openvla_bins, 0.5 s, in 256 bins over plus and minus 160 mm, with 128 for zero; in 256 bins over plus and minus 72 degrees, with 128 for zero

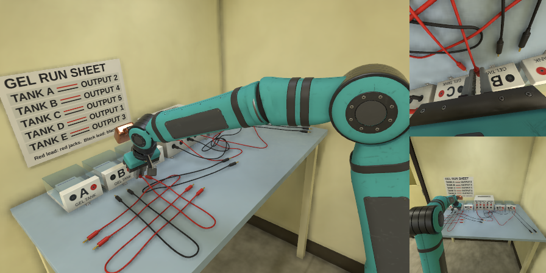R -234 132 900, -29 66 70, -73 32 -60, 11. Camera 505, -7 -92 -40

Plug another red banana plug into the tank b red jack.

124 116 126 131 118 128 0
